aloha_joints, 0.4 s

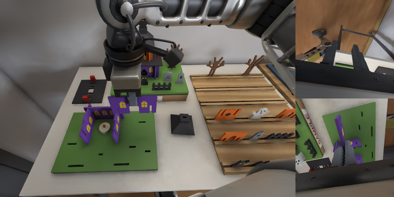R joints 95 26 -82 118 -81 97 18, 330 -50 176, 0 -1 -100, -97 26 0, 4. L joints 117 89 -106 118 95 -99 -76, 331 400 167, 0 0 -100, 97 -26 0, 34. Torso joints 348. Base. Head -17 50. Camera 114 -22 437, 61 -19 -77, -29 -96 0
[2.036, 1.560, -1.850, 2.059, 1.658, -1.733, -1.326, 0.31, 1.658, 0.456, -1.437, 2.062, -1.419, 1.691, 0.314, 0.04, 0.348, 0.000, 0.000, 0.000, -0.296, 0.874]

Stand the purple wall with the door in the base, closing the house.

[2.036, 1.560, -1.849, 2.059, 1.659, -1.733, -1.326, 0.31, 1.657, 0.129, -1.471, 1.832, -1.461, 1.656, 0.404, 0.00, 0.348, 0.000, 0.000, 0.000, -0.296, 0.873]
